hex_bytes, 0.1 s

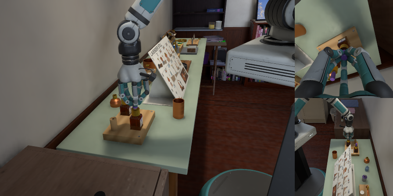R -66 355 702, 0 100 0, -99 0 13, 12, tips 0 -15 146, 15 -5 146, 9 12 146, -7 11 146, -12 -3 146. Base. Camera 1258, -2 44 90, 100 5 0

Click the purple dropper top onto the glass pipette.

80280582B800800800FFF80078885B8AB7C389286589089A79B88488E7597D3899800800800
